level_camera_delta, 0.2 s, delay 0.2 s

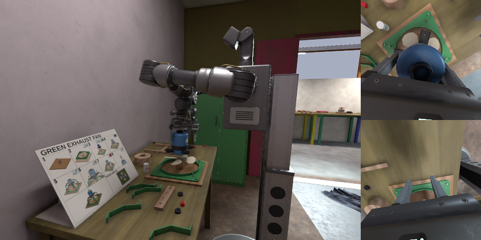R 75 320 1216, 0 100 0, 97 0 -23, 48. L -5 252 1012, -10 98 17, 87 0 49, 110. Base. Camera 459, 0 14 99, 100 0 0

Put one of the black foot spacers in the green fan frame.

R494501501499500500500 L500497499500500500500 B500500500
